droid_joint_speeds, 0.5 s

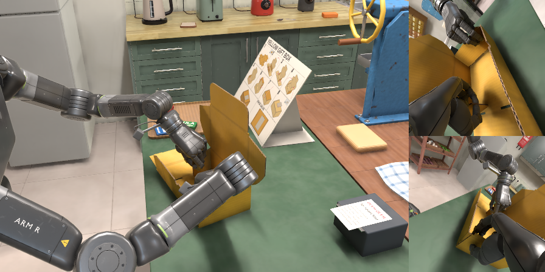R joints 52 19 -42 67 86 -84 -69, 508 -68 56, -2 13 -99, -14 98 14, 13, tips 16 34 123, 24 62 124, 6 63 123, -10 41 63, -21 39 57. L joints 42 35 -46 95 51 -61 -25, 530 142 34, 26 13 -96, -49 87 -1, 0, tips 16 -38 106, 19 -53 107, 7 -46 61, -10 -43 55, -22 -42 51. Torso joints 346. Base. Camera 331 -808 688, 20 85 -49, 97 -25 -3

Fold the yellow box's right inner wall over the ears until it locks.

[-0.04, 0.01, 0.06, -0.03, 0.08, 0.01, -0.08, 1.00, -0.002, 0.005, 0.000, -0.001, -0.006, 0.000, 0.000, -0.007, 0.000, 0.000, 0.004, -0.008, 0.000, 0.002, -0.008, 0.00, 0.01, 0.00, 0.02, -0.01, -0.01, 0.01, 0.99, 0.000, 0.000, 0.000, 0.000, 0.000, 0.000, 0.000, 0.000, 0.000, 0.000, 0.000, 0.000, 0.000, 0.000, 0.000, 0.001, 0.000, 0.000, 0.000]
